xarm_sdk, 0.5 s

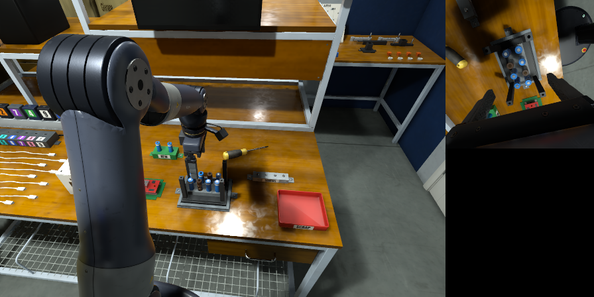R 501 -30 165, -1 1 -100, -100 -1 1, 104. Base. Camera -9 -187 710, 72 11 -68, 13 -99 -3
arm.set_servo_cartesian([500.9, -30.4, 164.7, 179.4, 0.8, -89.6])
arm.set_gripper_position(805)
base.move(0.0, 0.0, 0.0)

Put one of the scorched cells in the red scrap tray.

arm.set_servo_cartesian([501.5, -44.2, 164.2, 179.4, 0.4, -89.6])
base.move(-0.1, 0.0, 0.0)
